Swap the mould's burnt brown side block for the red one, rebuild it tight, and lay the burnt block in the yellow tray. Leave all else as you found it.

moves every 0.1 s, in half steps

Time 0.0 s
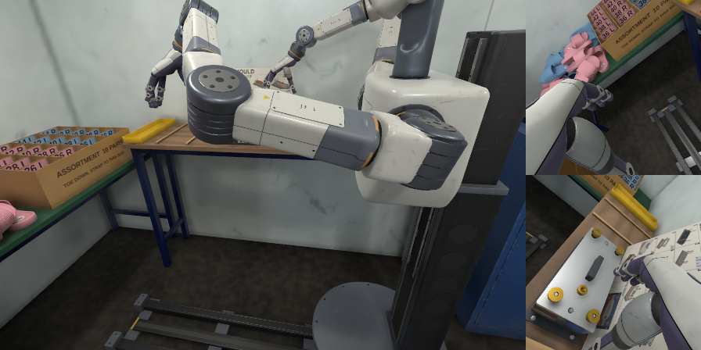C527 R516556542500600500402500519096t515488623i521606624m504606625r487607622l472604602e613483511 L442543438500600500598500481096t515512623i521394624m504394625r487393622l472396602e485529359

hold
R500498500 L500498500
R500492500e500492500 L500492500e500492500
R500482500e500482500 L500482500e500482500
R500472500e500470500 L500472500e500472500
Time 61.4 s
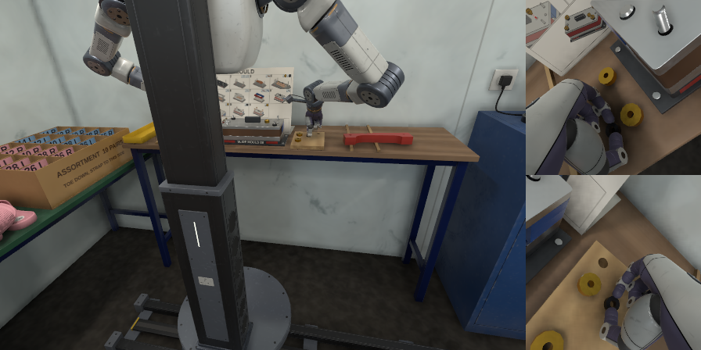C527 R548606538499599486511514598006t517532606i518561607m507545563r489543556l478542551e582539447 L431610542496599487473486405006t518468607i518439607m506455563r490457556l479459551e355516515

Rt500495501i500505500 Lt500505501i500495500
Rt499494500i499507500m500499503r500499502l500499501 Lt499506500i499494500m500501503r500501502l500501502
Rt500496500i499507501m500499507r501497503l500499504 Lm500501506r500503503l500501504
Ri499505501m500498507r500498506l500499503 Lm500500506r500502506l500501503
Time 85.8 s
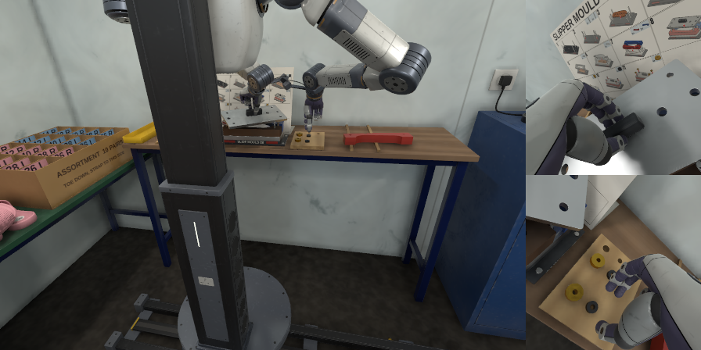C527 R544590520499599486510514598040t515519624i524574625m506574625r490540566l478539560e591528435 L488573535493595531536531412010t516467624i525442625m506442625r490458556l478458551e440500539

L493474512482518498500e446484521
L493474512480518497500e450470520
L494476511480518497500e455466518
L494478511481518499500e458462517
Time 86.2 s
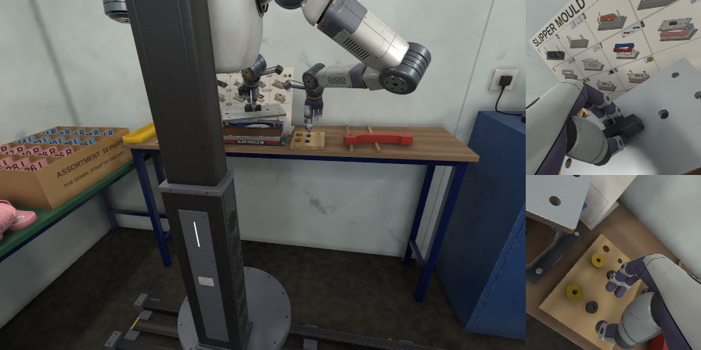C527 R544590520499599486510514598040t515519624i524574625m506574625r490540566l478539560e591528435 L487570537497598518525518405010t514467624i525442625m506441625r490458556l478458551e430495543

L496482511484516498500e462472512
L497482509485514499500e467474509
L496486505487510500500t505467484m499515492r500499499e475482506
L497486503492506499500e482486504
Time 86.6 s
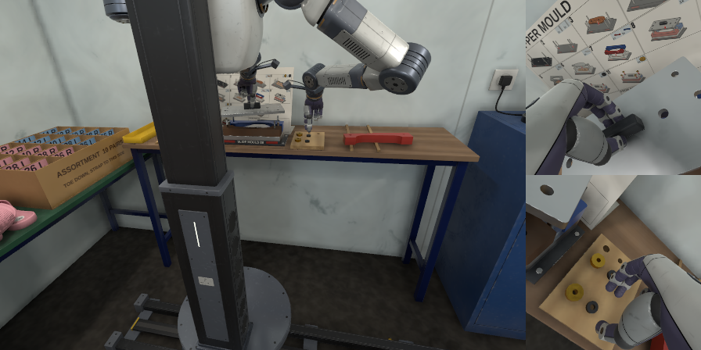C527 R544590520499599486510514598040t515519624i524574625m506574625r490540566l478539560e591528435 L486568539499600508515508401010t514466624i525442625m507441625r490458556l478458551e423491545

L499490502496504499500e489492502
Le496496501
hold
hold
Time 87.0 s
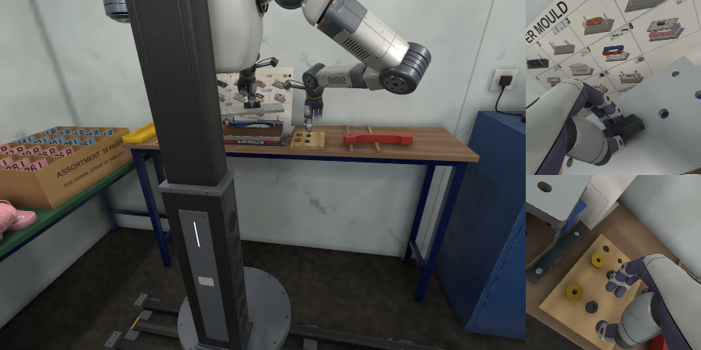C527 R544590520499599486510514598040t515519624i524574625m506574625r490540566l478539560e591528435 L486567539500600506514506401010t515466624i525442625m507441625r490457556l478458551e421490545

hold
R512498496502508501500 L478494501500504500500t506468485i496516494
R525498494503518499500 L456494503500512500500e458482504
R539496491505528498500 L429492508502520501500e428468506
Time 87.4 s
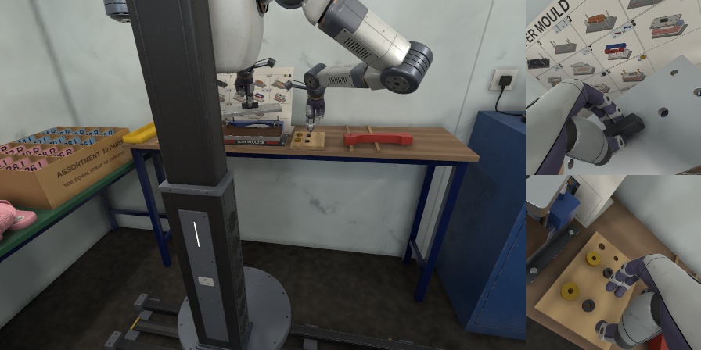C527 R547590520498599487515513598040t515519624i524574625m506574625r490540566l478539560e591527434 L483568540499600506510506401010t516466624i525442625m507441625r490457556l478458551e417489546

R548494490507534498500 L414492509502526501500e405460504
R553494489507538498500 L396494511501528503500e384458496
R557496491507540498500 L390494511499530502500e360472481
R558496491507540498500 L385492511500520500500e337498462
